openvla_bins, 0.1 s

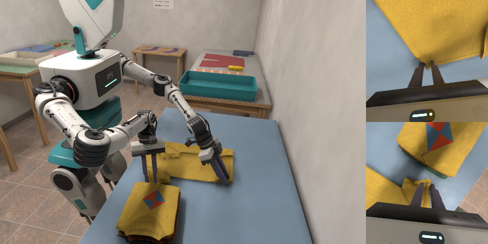R -131 237 955, 5 97 23, -96 11 -25, 23. L 175 235 972, 47 85 24, 38 -44 81, 24. Base. Camera 691, 3 -87 -49

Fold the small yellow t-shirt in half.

128 128 128 128 128 128 25 128 128 128 128 128 128 29 128 128 128
